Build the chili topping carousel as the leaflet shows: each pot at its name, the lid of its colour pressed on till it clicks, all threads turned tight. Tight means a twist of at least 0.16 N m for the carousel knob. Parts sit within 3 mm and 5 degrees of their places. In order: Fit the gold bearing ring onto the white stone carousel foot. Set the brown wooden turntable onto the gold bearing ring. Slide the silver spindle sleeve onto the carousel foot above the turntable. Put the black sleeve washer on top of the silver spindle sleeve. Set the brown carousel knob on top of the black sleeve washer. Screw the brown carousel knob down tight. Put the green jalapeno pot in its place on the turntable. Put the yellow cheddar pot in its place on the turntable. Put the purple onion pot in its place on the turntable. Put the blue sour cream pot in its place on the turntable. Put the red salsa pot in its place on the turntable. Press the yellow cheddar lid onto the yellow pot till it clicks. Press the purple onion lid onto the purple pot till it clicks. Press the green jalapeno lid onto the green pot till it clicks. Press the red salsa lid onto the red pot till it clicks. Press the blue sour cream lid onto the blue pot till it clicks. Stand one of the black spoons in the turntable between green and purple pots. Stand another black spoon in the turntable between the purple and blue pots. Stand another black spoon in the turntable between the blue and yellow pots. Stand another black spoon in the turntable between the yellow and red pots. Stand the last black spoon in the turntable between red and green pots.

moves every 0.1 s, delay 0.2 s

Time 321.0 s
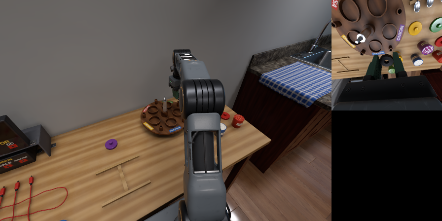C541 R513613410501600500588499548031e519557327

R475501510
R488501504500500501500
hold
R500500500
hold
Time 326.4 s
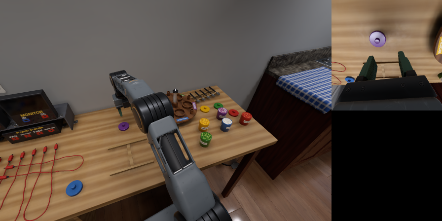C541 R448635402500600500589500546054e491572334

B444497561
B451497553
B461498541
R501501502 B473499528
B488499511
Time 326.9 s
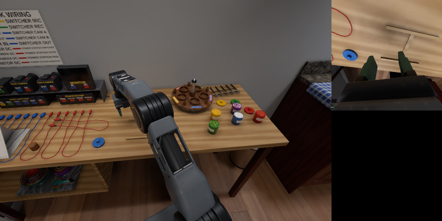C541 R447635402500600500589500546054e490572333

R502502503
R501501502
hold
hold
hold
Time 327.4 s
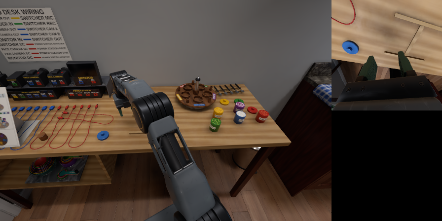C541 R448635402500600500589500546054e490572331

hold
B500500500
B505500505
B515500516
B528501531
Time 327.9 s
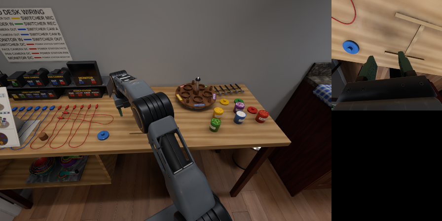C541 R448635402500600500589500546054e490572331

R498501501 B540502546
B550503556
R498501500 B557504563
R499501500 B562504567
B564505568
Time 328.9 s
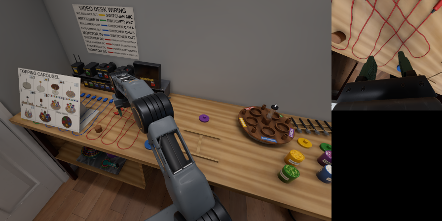C541 R447635402500600500589500546054e493572329

B522501520
R502499500
hold
hold
hold
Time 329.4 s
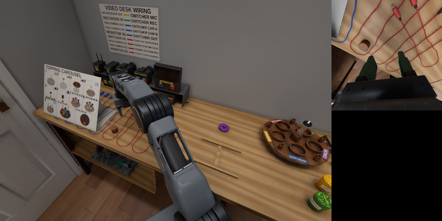C541 R448635402501600500589500546054e490572330

hold
hold
R494504497 B500500500
R486509493
R477515488500501500500
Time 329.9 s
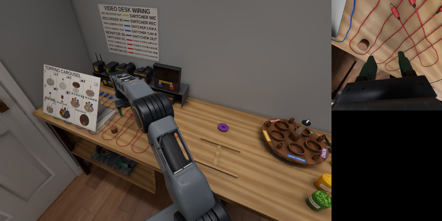C541 R447635402500600500589500546054e490572331

R471519485
R467521484
R469520485500501500500
R476516488
R484510492
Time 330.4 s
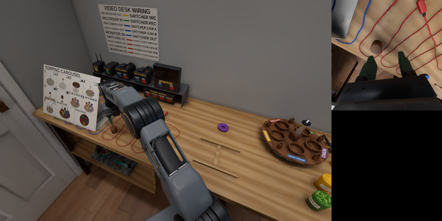C541 R433644395501600500589500545054e484575329

R492505496500500501500
hold
hold
hold
R500508502
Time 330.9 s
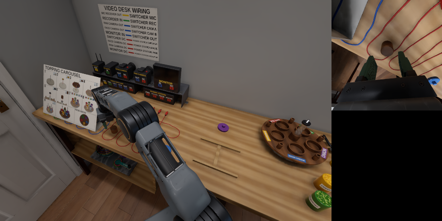C541 R427648392500600500590500544054e479579329

R500516504
R500521503
R500522502
R500521500
R500517500
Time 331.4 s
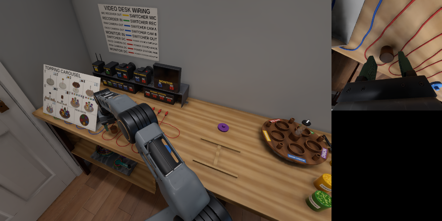C541 R427655393500600500590500544054e479582330

R501510500
hold
R500500500
R500499500500500500472
hold
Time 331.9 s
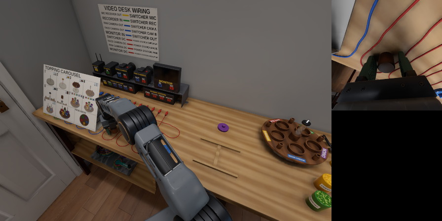C541 R427662393500600500590500545054e478585331

hold
hold
hold
hold
hold
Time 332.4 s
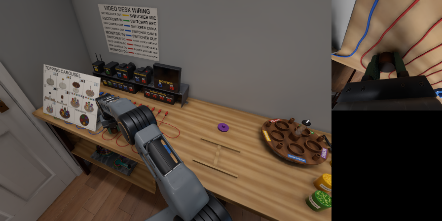C541 R427661393500600500590500545035e478585331

hold
R500489500
R501477500500498500500
R505466499500486500500
R510461498500474500500
R513461497500467500500
R514464497500465500500
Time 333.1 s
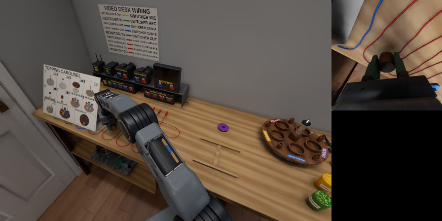C541 R428653393500600500585500552035e480580330

R513465497500464500500
R513464497500463500500
R513463498500463500500
R513464498500463500500
R513464498500463500500
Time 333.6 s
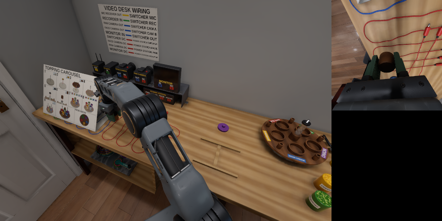C541 R435632391499600500536500593035e486568325

R513463497500463500500
R513464497500463500500
R513465498500464500500
R512466498500465500500
R511468498500468500500
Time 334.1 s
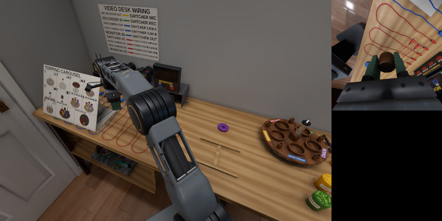C541 R443613390499600500468500595035e491561321

R509475498500475499500
R506484499500483500500
R503493500500491500500
hold
hold
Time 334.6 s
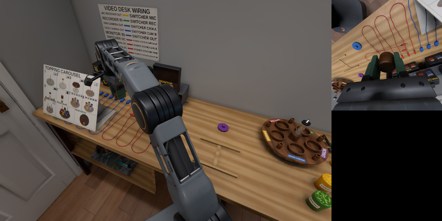C541 R448598389500600500425500566035e494558319

hold
B498500500
B491500500
B481500500
B471500501
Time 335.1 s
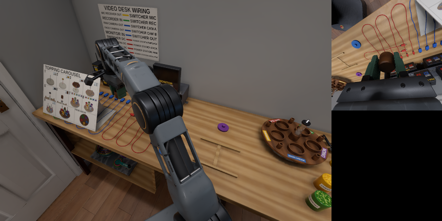C541 R448598389500600500424500564035e494558319

B462500502
B454500502
B447500502
B441500502
B436500502
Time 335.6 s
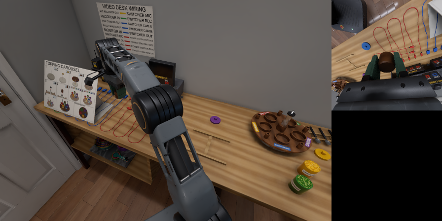C541 R448598389500600500424500565035e493558322

B433500501
B431500501
B431500501
B433500502
B436500502
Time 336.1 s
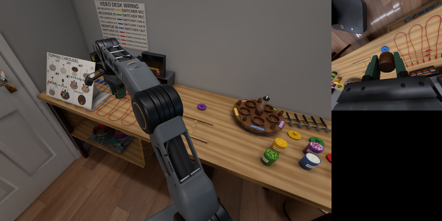C541 R448598389500600500424500565035e493558322

B440500501
B446500501
B453500501
B461500501
B469500500
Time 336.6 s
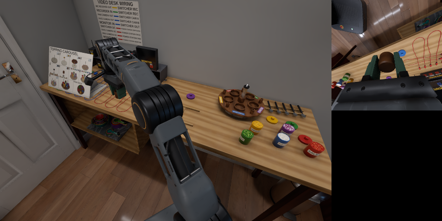C541 R448598389500600500424500564035e493558322

B479500500
B490500500
B498500497
B500500488
B500500477
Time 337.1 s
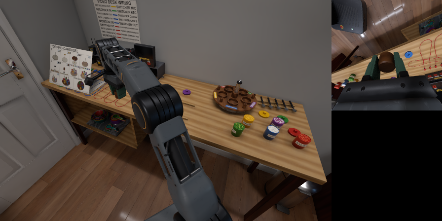C541 R448598389500600500424500564035e494558319

R501499500 B500500465
R501500501 B501500456
R501500501 B501500447
B501500440
B501500433
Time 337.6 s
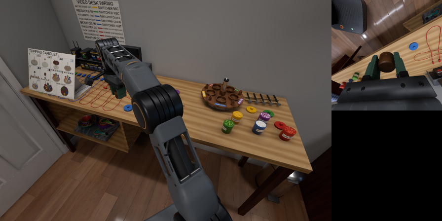C541 R448598389500600500424500564035e493558318

R501500500 B501500427
R501500501 B500500423
B500500421
B501500420
B501500420
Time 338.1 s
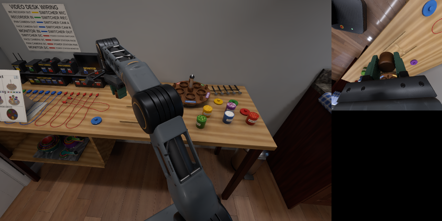C541 R449598389500600500424500565035e493558318

B501500421
B500500425
B500500430
B501500437
B501500444
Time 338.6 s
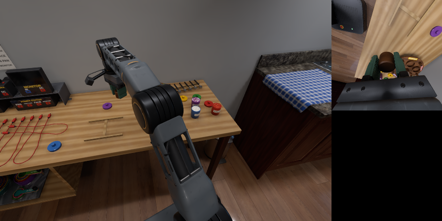C541 R449598389500600500424500565035e493558318

B500500453
B500500462
R499499499 B500500473
B500500484
R498500498
